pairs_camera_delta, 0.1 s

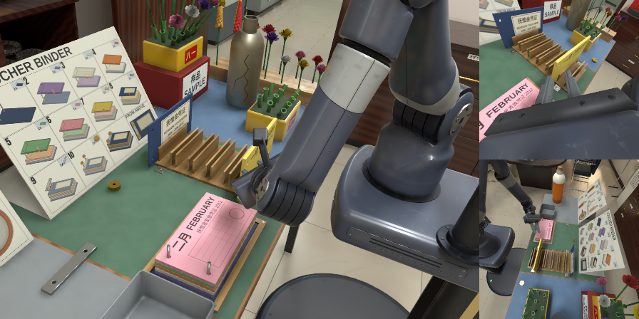R 29 21 805, -17 -16 97, 86 -51 6, 25. Base. Camera 621, 11 -81 -58

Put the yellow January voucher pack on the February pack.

position x=-1 y=-21 z=+11 rotation rx=-10.5 ry=+5.7 rz=+10.7
